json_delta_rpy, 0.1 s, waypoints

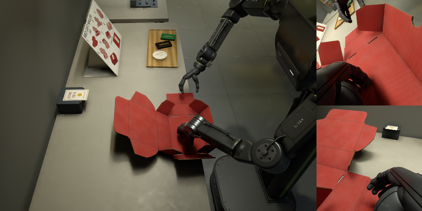R 416 -224 66, -3 58 -81, 100 -2 -5, 60, tips 13 3 104, 18 76 105, 4 76 105, -10 76 102, -24 77 91. L 457 40 18, -1 9 -100, -21 97 9, 61, tips 13 -3 104, 18 -76 105, 3 -77 105, -10 -76 102, -24 -77 91. Base. Camera 643 766 991, -5 -69 -72, -100 6 1

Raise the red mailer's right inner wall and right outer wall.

{"right": {"position": {"x": -25.6, "y": -20.5, "z": -7.0}, "rotation": {"roll": 1.7, "pitch": 0.2, "yaw": -8.7}, "thumb": {"thumb_x": 0.1, "thumb_y": -0.1, "thumb_z": 0.0}, "index": {"index_x": 0.0, "index_y": 0.2, "index_z": 0.0}, "middle": {"middle_x": 0.0, "middle_y": 0.2, "middle_z": 0.0}, "ring": {"ring_x": 0.0, "ring_y": 0.3, "ring_z": 0.0}, "little": {"little_x": 0.1, "little_y": 0.0, "little_z": 0.0}}, "left": {"position": {"x": -1.8, "y": 4.8, "z": -10.1}, "rotation": {"roll": 1.6, "pitch": 1.2, "yaw": 0.5}, "grip": 0.77, "thumb": {"thumb_x": 0.1, "thumb_y": -0.6, "thumb_z": 0.0}, "index": {"index_x": 0.0, "index_y": 0.1, "index_z": 0.0}, "middle": {"middle_x": -0.4, "middle_y": -1.3, "middle_z": 2.3}, "ring": {"ring_x": 0.0, "ring_y": 0.5, "ring_z": 0.0}, "little": {"little_x": 0.1, "little_y": 0.0, "little_z": 0.0}}, "base": {"forward": 0.1, "left": 0.1, "turn_left": 0.0}}
